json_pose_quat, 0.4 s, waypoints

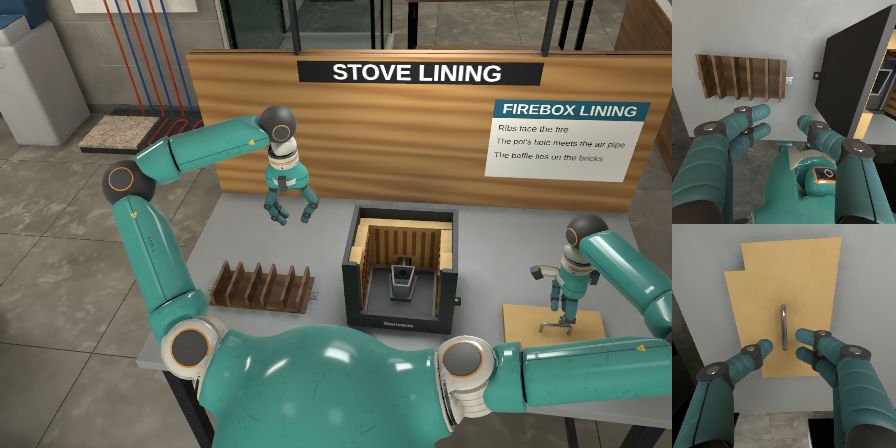R 360 -450 89, -1 0 -100, 100 0 -1, 24, tips 0 -21 146, 12 20 147, -12 21 147. L 420 138 271, 0 -1 -100, 0 -100 1, 29, tips 0 23 145, 12 -23 147, -12 -22 146. Base. Camera -442 -158 1038, 73 17 -66, 17 -98 -7
{"right": {"position": [0.360, -0.450, 0.089], "rotation": [0.002, -0.705, -0.709, 0.004], "gripper": 0.024, "thumb": [0.000, -0.021, 0.146], "index": [0.012, 0.020, 0.147], "middle": [-0.012, 0.021, 0.147]}, "left": {"position": [0.420, 0.138, 0.271], "rotation": [0.004, 1.000, 0.002, 0.002], "gripper": 0.029, "thumb": [0.000, 0.023, 0.145], "index": [0.012, -0.023, 0.147], "middle": [-0.012, -0.022, 0.146]}, "base": [0.000, 0.000, 0.000]}

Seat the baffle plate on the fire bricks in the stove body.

{"right": {"position": [0.360, -0.448, 0.066], "rotation": [0.002, -0.708, -0.706, 0.004], "gripper": 0.025, "middle": [-0.012, 0.020, 0.147]}, "left": {"position": [0.420, 0.137, 0.271], "rotation": [0.005, 1.000, 0.001, 0.003], "index": [0.012, -0.023, 0.146]}}
